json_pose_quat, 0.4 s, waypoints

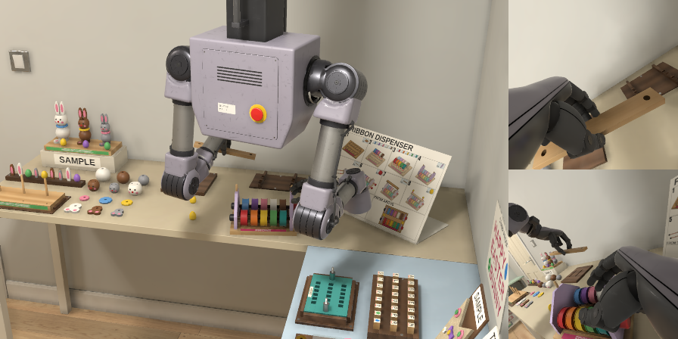R 281 0 946, -31 87 -40, 89 41 20, 36, tips 15 21 124, 23 73 126, 5 72 125, -11 40 66, -27 38 59. L 406 322 1002, 10 3 -99, -94 -33 -11, 24, tips 14 -29 124, 22 -68 125, 5 -68 125, -12 -42 56, -28 -39 51. Base. Camera -1438 -718 1849, 82 41 -40, 45 -89 0
{"right": {"position": [0.281, 0.000, 0.946], "rotation": [0.411, -0.402, -0.732, -0.365], "gripper": 0.036, "thumb": [0.015, 0.021, 0.124], "index": [0.023, 0.073, 0.126], "middle": [0.005, 0.072, 0.125], "ring": [-0.011, 0.040, 0.066], "little": [-0.027, 0.038, 0.059]}, "left": {"position": [0.406, 0.322, 1.002], "rotation": [0.043, -0.815, 0.577, -0.032], "gripper": 0.024, "thumb": [0.014, -0.029, 0.124], "index": [0.022, -0.068, 0.125], "middle": [0.005, -0.068, 0.125], "ring": [-0.012, -0.042, 0.056], "little": [-0.028, -0.039, 0.051]}, "base": [0.000, 0.000, 0.000]}

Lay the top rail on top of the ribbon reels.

{"right": {"position": [0.280, -0.003, 0.946], "rotation": [0.411, -0.403, -0.732, -0.364], "index": [0.023, 0.073, 0.125]}, "left": {"position": [0.405, 0.319, 1.001], "rotation": [0.042, -0.815, 0.577, -0.032], "gripper": 0.009, "thumb": [0.019, -0.061, 0.111], "index": [0.021, -0.050, 0.120], "middle": [0.005, -0.051, 0.118], "little": [-0.027, -0.039, 0.052]}, "base": [-0.031, -0.070, 0.010]}
